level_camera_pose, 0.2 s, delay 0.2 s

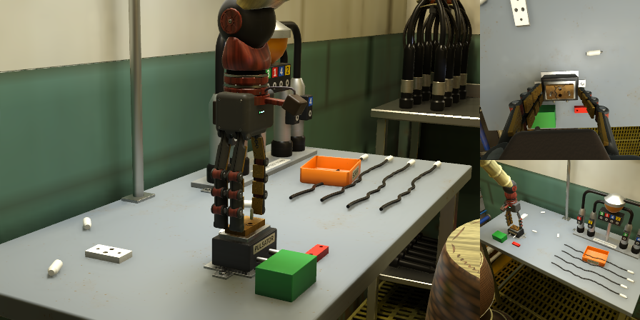R 10 298 996, 0 100 0, 48 0 88, 80. Base. Camera 1259, 0 22 98, 100 -1 0
R502574499500600500548500588080 B500500500

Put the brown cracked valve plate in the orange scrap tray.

R503576499500600500548501588067
